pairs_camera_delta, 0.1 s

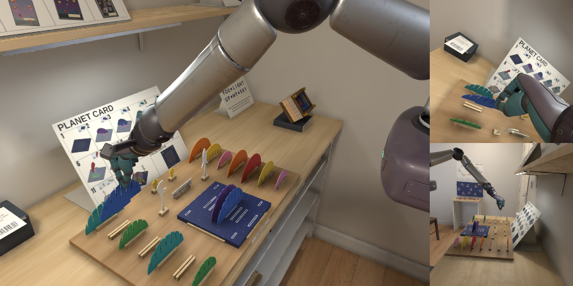R -230 95 779, -10 85 52, -76 -40 50, 0, tips 15 37 125, 17 49 125, 7 44 65, -10 41 59, -21 40 53. Base. Camera 632, 1 -88 -48

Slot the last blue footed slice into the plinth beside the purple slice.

position x=+60 y=-47 z=-3 rotation rx=+0.0 ry=+0.3 rz=-0.6 thumb thumb_x=+1 thumb_y=+11 thumb_z=-3 index index_x=+0 index_y=-5 index_z=-2 middle middle_x=+0 middle_y=+1 middle_z=+0 ring ring_x=-1 ring_y=+1 ring_z=-1 little little_x=+0 little_y=+1 little_z=-1 | base forward=+0 left=+0 turn_left=+0.0
